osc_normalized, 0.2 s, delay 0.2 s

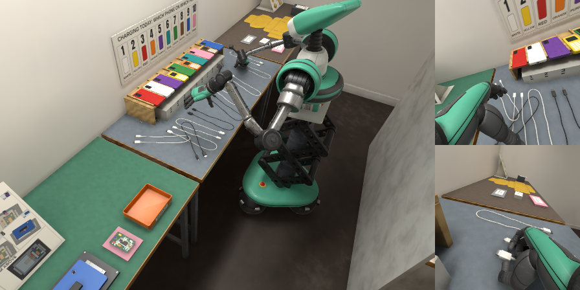R 565 -345 -1, 40 -17 -90, -18 -98 10, 11, tips 18 28 106, 18 65 107, 6 44 75, -10 40 66, -21 39 60. L 436 428 203, 7 -16 -98, -91 -42 0, 96, tips 15 12 123, 21 -106 124, 4 -106 125, -13 -107 122, -28 -104 102. Base. Camera -85 1346 1014, 28 -64 -72, -88 -46 6

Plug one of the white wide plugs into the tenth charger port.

[0.007, 0.045, -0.009, 0.081, -0.017, -0.002, 0.77, 0.000, 0.000, 0.000, 0.000, 0.000, 0.000, 0.000, 0.000, 0.000, 0.000, 0.000, 0.000, 0.000, 0.000, 0.000, 0.000, 0.000, 0.000, 0.000, 0.000, 0.000, -1.00, 0.000, 0.000, 0.000, 0.000, 0.000, 0.000, 0.000, 0.000, 0.000, 0.000, 0.000, 0.000, 0.000, 0.000, 0.000, 0.000, 0.000, 0.000]
